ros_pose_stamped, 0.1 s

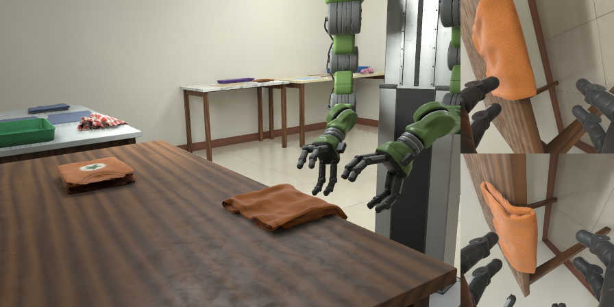R 502 -7 800, 83 20 -53, -55 5 -84, 90, tips 18 -53 147, 18 53 147, -18 53 147, -18 -53 146. L 525 160 805, 71 -33 -62, -51 37 -78, 89, tips 19 53 146, 18 -52 147, -18 -53 147, -18 53 147. Base. Camera 1412 690 1156, -64 -73 -24, -75 66 -5
right_pose: {position: {x: 0.5022, y: -0.0072, z: 0.7996}, orientation: {x: -0.635, y: 0.599, z: -0.264, w: 0.409}}
right_gripper: {position: 0.0899}
right_thumb: {thumb_x: 0.0184, thumb_y: -0.0526, thumb_z: 0.1465}
right_index: {index_x: 0.0184, index_y: 0.0532, index_z: 0.1468}
right_middle: {middle_x: -0.0184, middle_y: 0.0531, middle_z: 0.1466}
right_ring: {ring_x: -0.0184, ring_y: -0.0531, ring_z: 0.1463}
left_pose: {position: {x: 0.5253, y: 0.1600, z: 0.8054}, orientation: {x: -0.437, y: 0.787, z: -0.351, w: 0.257}}
left_gripper: {position: 0.0891}
left_thumb: {thumb_x: 0.0186, thumb_y: 0.0526, thumb_z: 0.1463}
left_index: {index_x: 0.0184, index_y: -0.0525, index_z: 0.1467}
left_middle: {middle_x: -0.0184, middle_y: -0.0531, middle_z: 0.1470}
left_ring: {ring_x: -0.0184, ring_y: 0.0530, ring_z: 0.1469}
base: {forward: 0.0000, left: 0.0000, turn_left: 0.000}

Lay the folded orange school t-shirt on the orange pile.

right_pose: {position: {x: 0.5076, y: -0.0002, z: 0.7923}, orientation: {x: -0.620, y: 0.590, z: -0.286, w: 0.431}}
right_gripper: {position: 0.0895}
right_index: {index_x: 0.0184, index_y: 0.0533, index_z: 0.1465}
right_middle: {middle_x: -0.0184, middle_y: 0.0526, middle_z: 0.1463}
right_ring: {ring_x: -0.0184, ring_y: -0.0533, ring_z: 0.1463}
left_pose: {position: {x: 0.5319, y: 0.1570, z: 0.7959}, orientation: {x: -0.462, y: 0.752, z: -0.378, w: 0.279}}
left_gripper: {position: 0.0896}
left_thumb: {thumb_x: 0.0187, thumb_y: 0.0526, thumb_z: 0.1463}
left_index: {index_x: 0.0184, index_y: -0.0531, index_z: 0.1467}
left_middle: {middle_x: -0.0184, middle_y: -0.0534, middle_z: 0.1470}
left_ring: {ring_x: -0.0184, ring_y: 0.0530, ring_z: 0.1464}
base: {forward: 0.0002, left: 0.0000, turn_left: 0.000}
